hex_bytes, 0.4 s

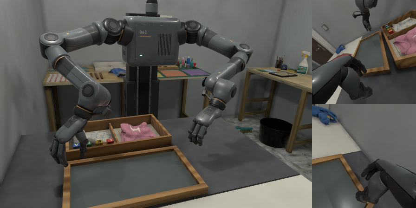R -254 445 650, 5 100 -1, -73 3 -68, 44, tips 17 16 124, 26 76 125, 6 77 125, -15 77 121. L 186 449 822, -10 100 0, 69 7 72, 44, tips 17 -16 124, 26 -77 124, 6 -77 125, -15 -77 121. Base. Camera 541, 1 36 93, 100 -4 0

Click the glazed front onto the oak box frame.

8EC9478CC81383AABB8C280080080080080080080080080080080080075C5C78B27EE83CB108A1800800800800800800800800800800800800800800800
